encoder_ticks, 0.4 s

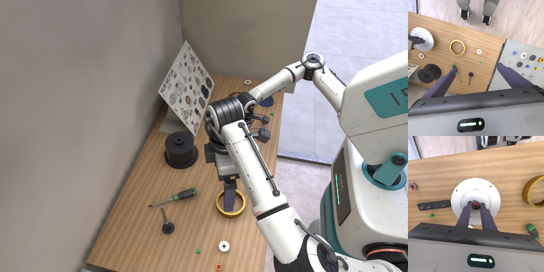R joints 104 60 -109 106 -85 81 -118, 444 -306 82, 0 0 -100, 30 95 0, 27. L joints 130 15 -97 67 125 -108 75, 460 80 392, 0 0 -100, -34 94 0, 128. Torso joints 377. Base. Camera 400 483 1052, 17 -64 -75, -98 -21 -4
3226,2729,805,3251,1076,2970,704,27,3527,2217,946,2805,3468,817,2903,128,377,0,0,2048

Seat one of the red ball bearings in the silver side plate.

3217,2728,802,3250,1069,2960,702,0,3527,2216,946,2804,3467,816,2902,128,377,0,0,2048
